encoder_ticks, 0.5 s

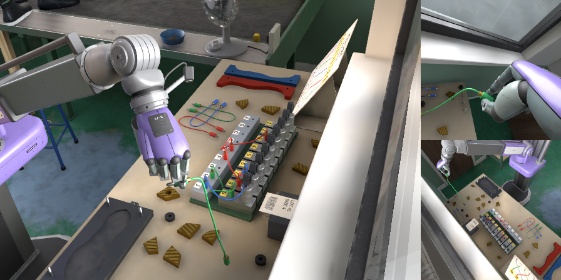R joints 7 116 291 -20 -84 34, 835 -143 426, 2 2 -100, 73 -69 0, 0, tips 16 36 121, 16 59 122, 7 33 70, -8 29 64, -17 31 57. Torso joints 590. Base. Camera 1142 -647 962, -34 71 -61, 92 40 -4
2126,3367,291,1822,1087,2430,0,16,36,121,16,59,122,7,33,70,-8,29,64,-17,31,57,590,0,0,2048

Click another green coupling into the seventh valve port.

2126,3367,291,1822,1087,2430,0,19,53,114,18,47,118,7,33,70,-8,29,63,-17,31,57,590,0,0,2048
